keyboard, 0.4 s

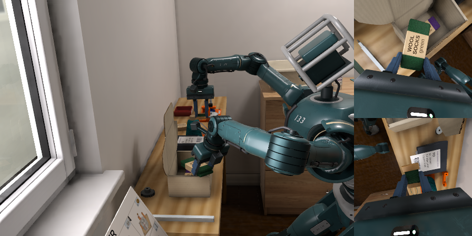R 70 491 1490, 0 100 -1, -99 0 14, 31. L 48 557 1119, -27 86 43, 85 1 52, 55. Base. Camera 1484, -2 32 95, 100 7 0

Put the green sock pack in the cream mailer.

R> x9 L> a22 f4 w83 i1 e26 x9
